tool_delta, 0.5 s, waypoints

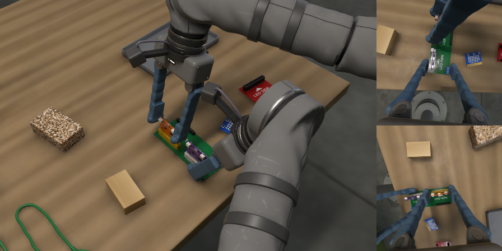R -33 597 536, -20 96 -18, -67 0 74, 50. L 48 631 479, -33 86 38, 76 0 66, 59. Camera 651, 1 75 67, 100 -1 0

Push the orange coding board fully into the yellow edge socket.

R499499504500499500487 L500500501500500500490
